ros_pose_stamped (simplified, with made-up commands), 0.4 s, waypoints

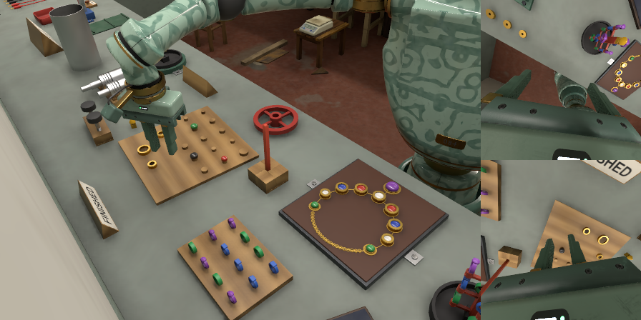R 558 -457 964, 0 1 -100, 24 -97 -1, 28. L 457 242 1087, 0 0 -100, 0 -100 0, 110. Base. Camera 944 49 1450, -58 -47 -66, -57 82 -8
right_pose: {position: {x: 0.5580, y: -0.4565, z: 0.9644}, orientation: {x: -0.993, y: -0.121, z: 0.002, w: 0.003}}
right_gripper: {position: 0.0284}
left_pose: {position: {x: 0.4573, y: 0.2422, z: 1.0868}, orientation: {x: 1.000, y: 0.000, z: -0.001, w: 0.000}}
left_gripper: {position: 0.1100}
base: {forward: 0.0000, left: 0.0000, turn_left: 0.000}

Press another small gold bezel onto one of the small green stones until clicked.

right_pose: {position: {x: 0.5476, y: -0.5249, z: 0.9176}, orientation: {x: -0.991, y: -0.133, z: -0.001, w: 0.000}}
left_pose: {position: {x: 0.4572, y: 0.2422, z: 1.0867}, orientation: {x: 1.000, y: 0.000, z: -0.001, w: 0.000}}
